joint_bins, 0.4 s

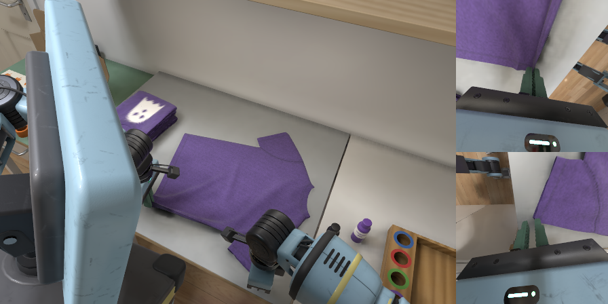R joints 135 70 -101 143 96 -88 -26, 330 -272 22, 0 0 -100, 99 13 0, 13. L joints 137 27 -103 119 -79 78 6, 404 72 26, 0 0 -100, -99 -12 0, 3. Torso joints 367. Base. Camera 55 -296 743, 62 25 -74, 39 -92 2

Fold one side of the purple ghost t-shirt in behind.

137 126 139 123 146 119 126 60 128 128 128 128 128 128 128 13 128 128 128 128
